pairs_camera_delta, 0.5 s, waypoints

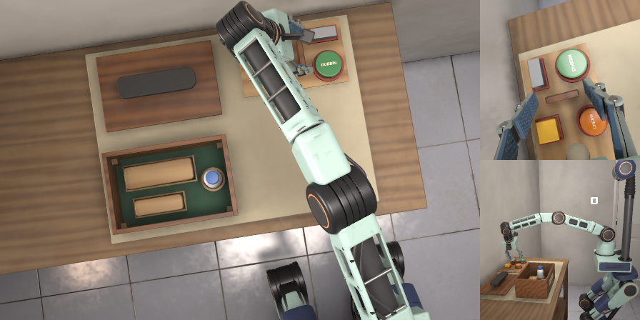R 133 -238 1357, 47 -1 88, 16 98 -7, 78. Base. Camera 1406, 1 -8 -100

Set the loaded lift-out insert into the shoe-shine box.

position x=+0 y=+2 z=+26 | base forward=+0 left=+0 turn_left=+0.0
